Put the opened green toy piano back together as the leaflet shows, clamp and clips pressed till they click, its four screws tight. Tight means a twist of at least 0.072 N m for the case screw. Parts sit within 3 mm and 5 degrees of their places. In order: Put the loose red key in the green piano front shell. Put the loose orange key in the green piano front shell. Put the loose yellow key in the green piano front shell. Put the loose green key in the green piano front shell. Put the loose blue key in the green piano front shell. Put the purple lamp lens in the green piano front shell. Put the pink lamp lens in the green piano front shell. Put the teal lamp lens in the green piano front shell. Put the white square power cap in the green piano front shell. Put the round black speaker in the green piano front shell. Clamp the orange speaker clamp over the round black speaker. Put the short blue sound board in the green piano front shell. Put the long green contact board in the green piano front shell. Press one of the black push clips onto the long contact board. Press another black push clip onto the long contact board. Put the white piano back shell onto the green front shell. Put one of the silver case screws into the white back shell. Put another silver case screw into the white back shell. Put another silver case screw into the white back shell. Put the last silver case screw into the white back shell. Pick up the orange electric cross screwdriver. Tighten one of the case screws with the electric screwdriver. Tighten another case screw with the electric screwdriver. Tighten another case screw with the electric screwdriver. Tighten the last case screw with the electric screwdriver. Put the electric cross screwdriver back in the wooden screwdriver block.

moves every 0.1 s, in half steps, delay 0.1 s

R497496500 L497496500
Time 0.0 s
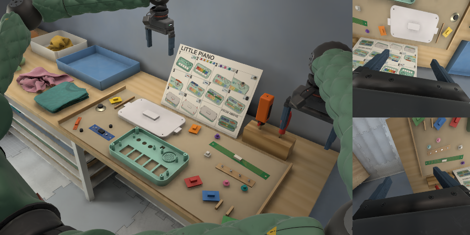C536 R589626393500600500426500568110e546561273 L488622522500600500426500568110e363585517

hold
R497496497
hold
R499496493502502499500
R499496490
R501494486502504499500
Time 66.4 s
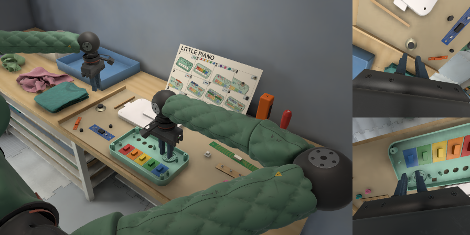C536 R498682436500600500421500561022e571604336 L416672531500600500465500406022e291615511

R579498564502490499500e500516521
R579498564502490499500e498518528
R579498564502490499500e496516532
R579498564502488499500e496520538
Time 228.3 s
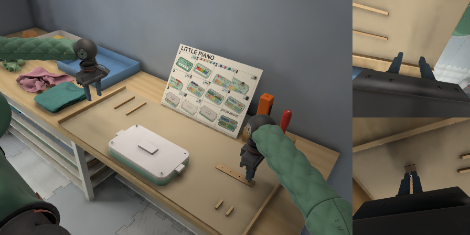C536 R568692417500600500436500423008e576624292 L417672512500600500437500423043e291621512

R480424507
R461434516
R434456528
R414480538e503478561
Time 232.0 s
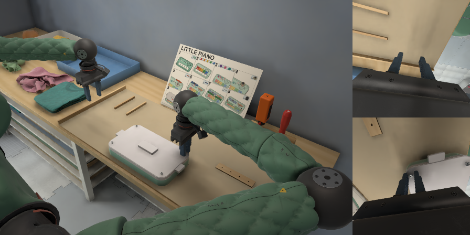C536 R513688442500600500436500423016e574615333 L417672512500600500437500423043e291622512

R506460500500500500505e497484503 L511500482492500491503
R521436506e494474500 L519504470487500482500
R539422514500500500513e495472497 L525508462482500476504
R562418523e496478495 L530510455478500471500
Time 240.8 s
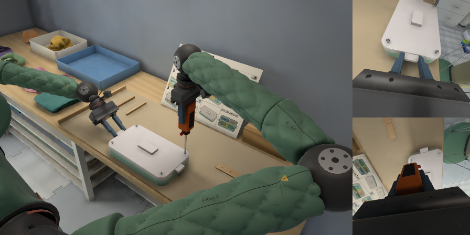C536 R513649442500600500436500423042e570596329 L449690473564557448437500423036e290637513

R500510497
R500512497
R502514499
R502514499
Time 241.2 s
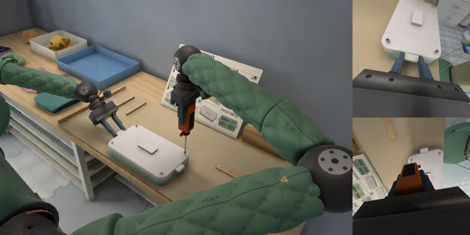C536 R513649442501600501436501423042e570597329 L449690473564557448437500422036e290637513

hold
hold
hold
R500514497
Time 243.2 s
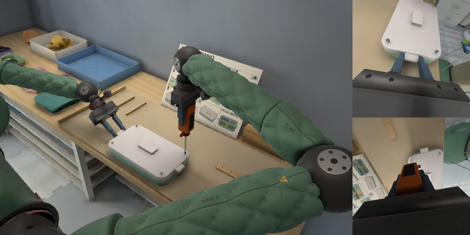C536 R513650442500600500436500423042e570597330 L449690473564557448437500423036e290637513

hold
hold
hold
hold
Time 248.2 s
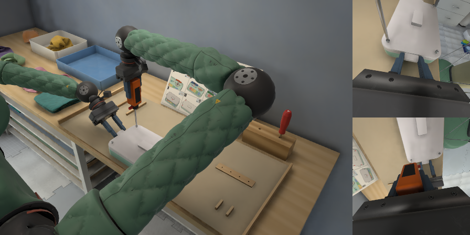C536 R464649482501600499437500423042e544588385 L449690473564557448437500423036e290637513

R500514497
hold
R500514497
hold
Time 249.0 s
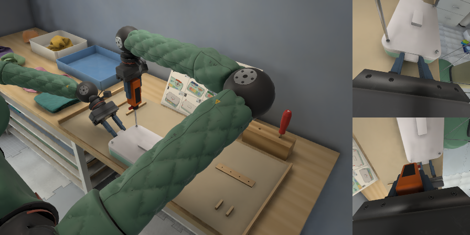C536 R465650482500600499437499423042e544588385 L449690473564557448437500423036e290637513

R500514497
hold
R500514497
hold
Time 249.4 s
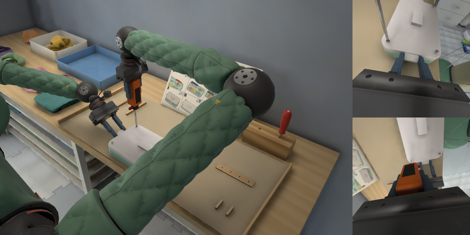C536 R465650482500600499437499423042e544588385 L449690473564557448437500423036e290637513

R500514497
hold
R500514497
hold
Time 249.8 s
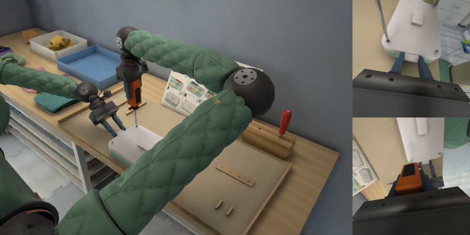C536 R465650482500600499437499423042e544588385 L449690473564557448437500423036e290637513

hold
hold
hold
hold
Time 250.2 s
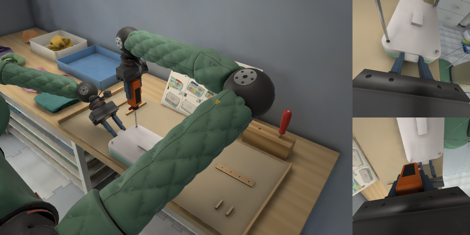C536 R464650482500600499437499422042e544588385 L449690473564557448437500423036e290637513

hold
hold
R500512497502504499500
hold
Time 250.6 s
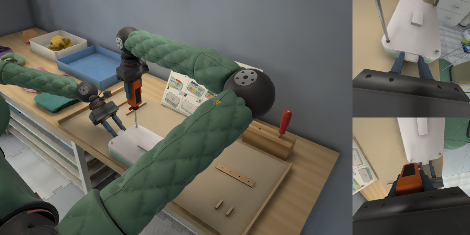C536 R465650482500600499438499421042e544589385 L449690473564557448437500423036e290637513

hold
R500506497502502499500
R500498497502500499500
R500496497502494499500e497502505
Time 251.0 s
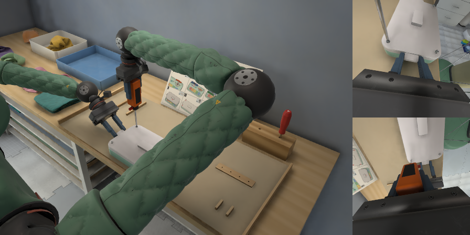C536 R465650482500600499438499422042e544588385 L449690474563557448436500423036e290637513

R500494497502488499500e498506507
R500492497502486499500
R500488497502488499500
R499478496503492500500
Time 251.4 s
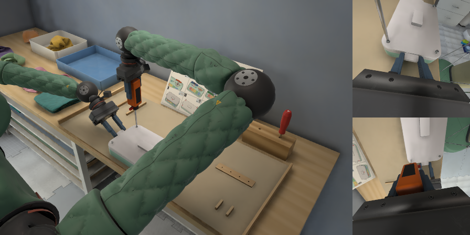C536 R465650482501600499444499417042e544589385 L449690474564557448437500423036e290637513

R498470494e494492502
R490470482500502500500e493488501
R478476469500504500500e493488501
R462486450500506500500e496490498
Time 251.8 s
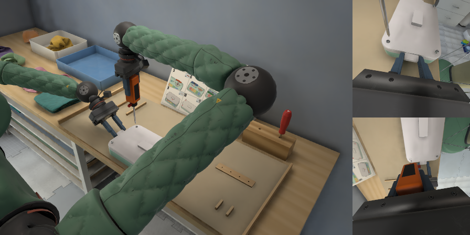C536 R463645480501600500445500416042e544586383 L449690473564557448437500423036e290637513

R449492435500510500500e496486495
R440496425500510500500e496486495
R440496425500510500500e495484497
R449496435498508501500e493486498
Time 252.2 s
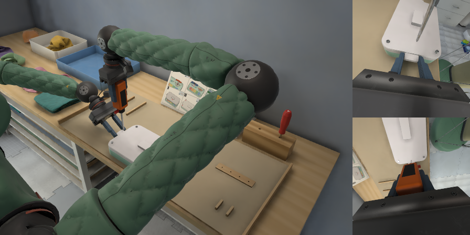C536 R450644465501600500440501420042e543580380 L449690473564557448437500423036e290637513

R457496444498508501500
R473500463
R487502479500502500500
R495500491
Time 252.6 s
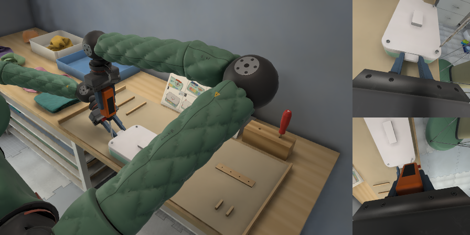C536 R444645457501600499437500423042e542578379 L449690473564557448437500423036e290637513

hold
hold
R500496497
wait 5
R500504497
R499512496
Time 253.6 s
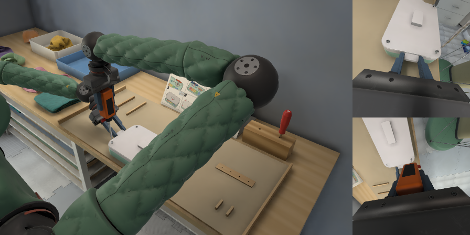C536 R444645456501600500436500423042e542578379 L449690473564557448437500423036e290637513

R499514496
R500510497
R500508497
R500508497
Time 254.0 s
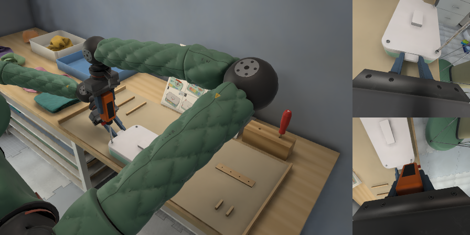C536 R444649456501600499436500423042e542580380 L449690473564557448437500423036e290637513

R500508497
R500514497
hold
hold
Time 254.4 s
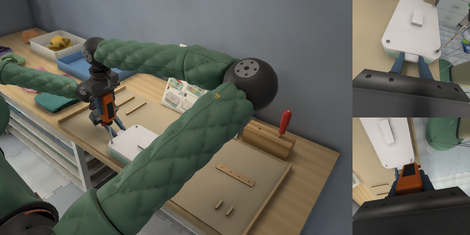C536 R443649456501600500436500423042e542580381 L449690473564557448437500423036e290637513

hold
R500514497
hold
R500514497
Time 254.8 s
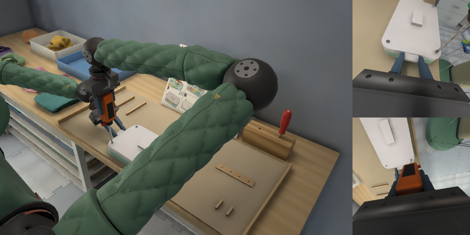C536 R443649456501600500436500423042e542580381 L449690473564557448437500423036e290637513

hold
R500516497
hold
hold
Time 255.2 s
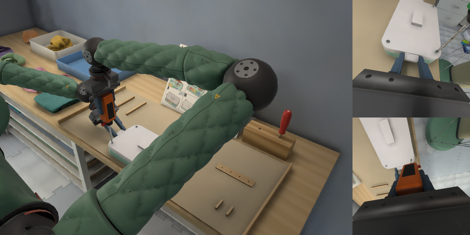C536 R443650456501600499436500423042e542580381 L449690473564557448437500423036e290637513

hold
hold
hold
hold
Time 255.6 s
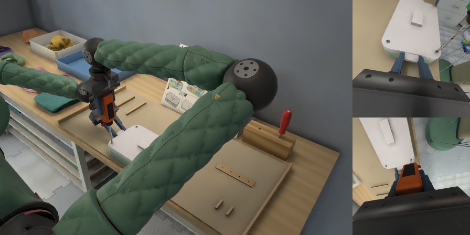C536 R443650456501600499436500423042e542581381 L449690473564557448437500423036e290637513

R500514497
hold
R500514497
hold
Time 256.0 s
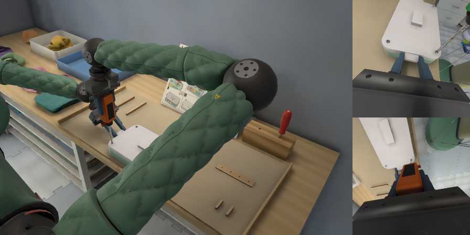C536 R443650456501600499436500423042e542581381 L449690473564557448437500423036e290637513

R500514497
hold
hold
hold
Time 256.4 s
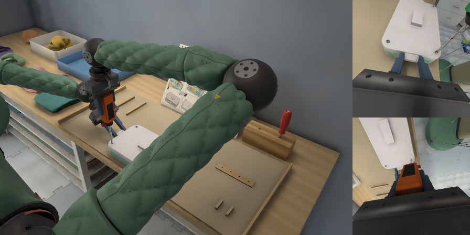C536 R443650456501600499436500423042e542581381 L449690473564557448437500423036e290637513

hold
hold
hold
hold
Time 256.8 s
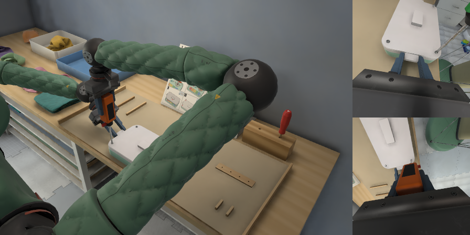C536 R443650456501600499438500422042e543581381 L449690473564557448437500423036e290637513

hold
hold
R500506497
R500500497500500500500e498502504
R500496497500494500500e501504504
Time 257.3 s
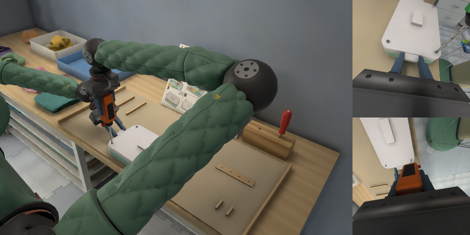C536 R443650456501600499437500422042e543581381 L449690473563557448436500423036e290637513

R499494496502488499500e502508506
R499492496502486499500
R500488497500488500500
R502478496500492500500
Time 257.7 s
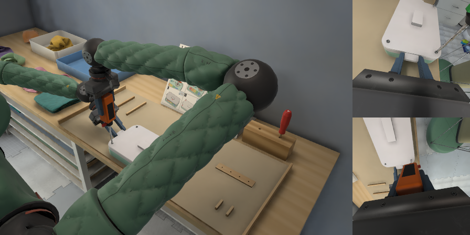C536 R443650456501600500443500418042e543581381 L449690473563557448436500423036e290637513

R505470493
R518470481e511496480
R535478467500502500500e525500462
R558486450501506502500e543510439
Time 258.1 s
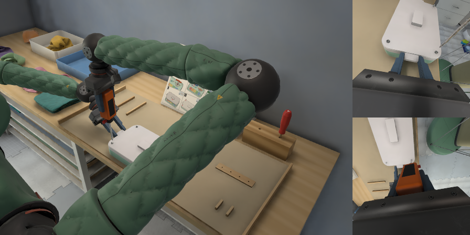C536 R445645455501600500446500416042e544580378 L449690473563557448436500423036e290637513

R575494437500506500500e553514420
R583496431500506500500e555520410
R582496429500506500500e552524407
R582496429500506500500e550526404
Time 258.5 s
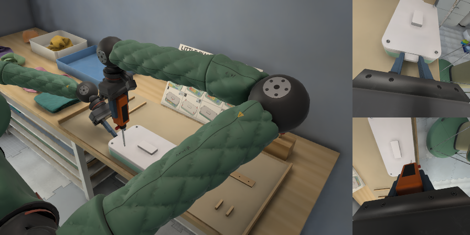C536 R460644443501600500443501418042e554581361 L449690473564557448437500423036e290638513

R580496431497506500500e544526404
R582496429497506500500e542530398
R580498431500506500500e536532398
R574496439500506500500e530530406
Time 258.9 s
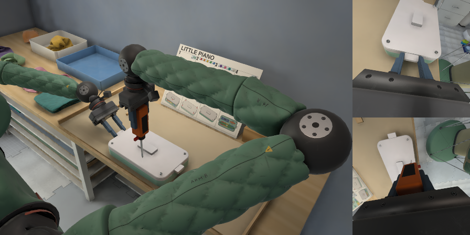C536 R477644428500600500439500421042e564586338 L449690473564557448437500423036e290638513

R562496449500504500500e520526425
R541500465499502498500e513522451
R523504478499502498500e508516475
R508502491e503510497
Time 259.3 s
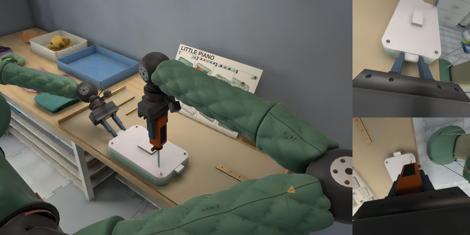C536 R491645417500600500437500423042e569591319 L449690473564557448437500423036e290638513

Re503506503
hold
R500496497
hold
hold
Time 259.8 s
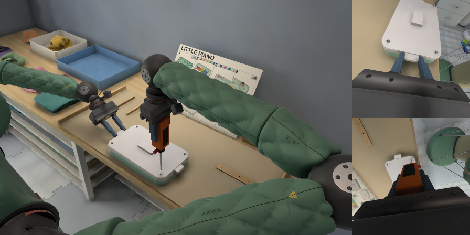C536 R492645416501600499436500423042e569592318 L449690473564557448437500423036e290638513

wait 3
R499504498
R497512497
R499514496
R500510497
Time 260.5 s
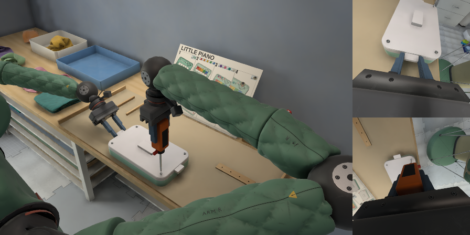C536 R492647417500600499436500423042e570593319 L449690473564557448437500423036e290638513

R500508497
R500510497
R500510497
R500516497
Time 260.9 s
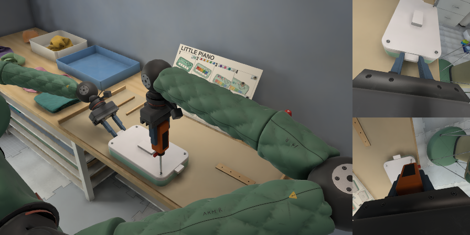C536 R492649417501600499436500423042e570594319 L449690473564557448437500423036e290637513

hold
hold
R500518497
hold
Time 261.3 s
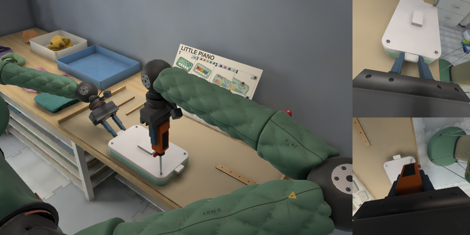C536 R492649417501600499436500423042e570594319 L449690473564557448437500423036e290637513

hold
hold
hold
hold
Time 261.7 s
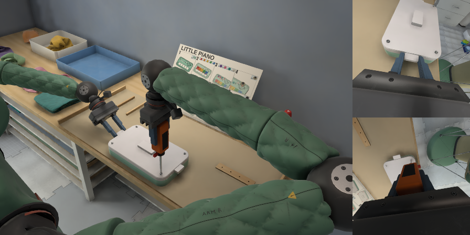C536 R492649417501600499436500423042e570594319 L449690473564557448437500423036e290638513

hold
hold
R500516497
hold
